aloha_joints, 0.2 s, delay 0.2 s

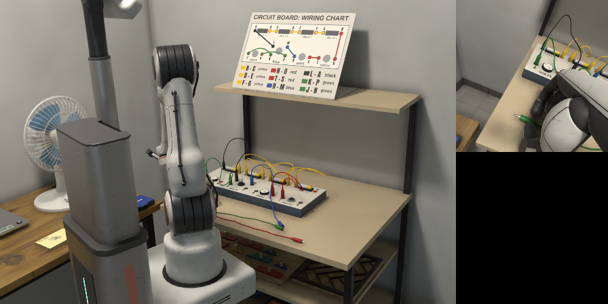R joints -66 6 140 -95 25 135, 311 420 752, -6 25 -97, 98 20 -1, 8, tips 24 46 155, 25 88 157, 9 62 105, -14 57 94, -30 56 84. Torso joints 380. Camera -537 -967 1519, 56 75 -34, 79 -61 -5
[-1.147, 0.104, 2.443, -1.661, 0.431, 2.360, 0.06, 0.024, 0.046, 0.155, 0.025, 0.088, 0.157, 0.009, 0.062, 0.105, -0.014, 0.057, 0.094, -0.030, 0.056, 0.084, 0.380]

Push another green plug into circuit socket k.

[-1.148, 0.122, 2.446, -1.722, 0.435, 2.425, 0.05, 0.024, 0.047, 0.155, 0.025, 0.087, 0.157, 0.009, 0.062, 0.106, -0.014, 0.058, 0.094, -0.030, 0.056, 0.084, 0.380]
